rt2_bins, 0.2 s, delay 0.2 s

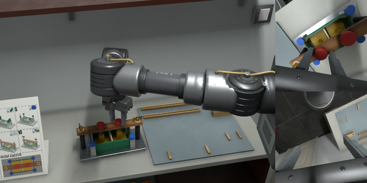R 382 -62 450, 0 0 -100, 0 100 0, 110. L 376 627 131, 0 0 -100, 50 87 0, 41. Base. Camera -712 527 1066, 81 2 -59, 1 -100 -1

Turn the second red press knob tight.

0 128 128 128 128 128 128 0 128 128 128 129 128 137 253 128 128 128
